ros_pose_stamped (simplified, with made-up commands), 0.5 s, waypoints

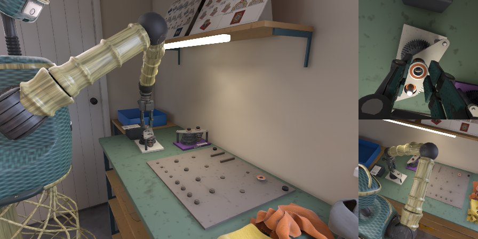R 602 228 136, -1 2 -100, 100 -3 -1, 32. Base. Camera 236 -998 499, 42 87 -26, 90 -43 0
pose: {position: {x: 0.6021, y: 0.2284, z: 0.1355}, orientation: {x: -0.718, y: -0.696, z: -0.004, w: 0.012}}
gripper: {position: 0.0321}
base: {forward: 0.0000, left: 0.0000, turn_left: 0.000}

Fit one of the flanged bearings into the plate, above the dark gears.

pose: {position: {x: 0.6017, y: 0.2281, z: 0.1264}, orientation: {x: -0.718, y: -0.696, z: -0.004, w: 0.012}}
gripper: {position: 0.0224}
